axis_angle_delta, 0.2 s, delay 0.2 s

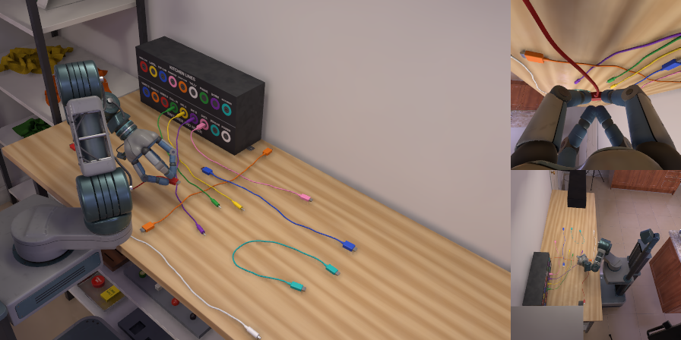R 427 -65 106, 21 -75 -63, 80 -24 55, 13, tips 0 -22 157, 25 0 157, 0 10 151, -10 0 151. Base. Camera -324 -940 1026, 63 48 -62, 64 -77 5

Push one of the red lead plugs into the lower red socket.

position: 5.2 8.4 1.7; rotation: -0.01 -0.02 1.00 15.9; gripper: 0.0; thumb: 0.0 1.2 -0.5; index: -2.0 0.0 -1.0; middle: 0.0 -0.4 -0.3; ring: 0.4 0.0 -0.3
base: 0.0 0.0 0.0
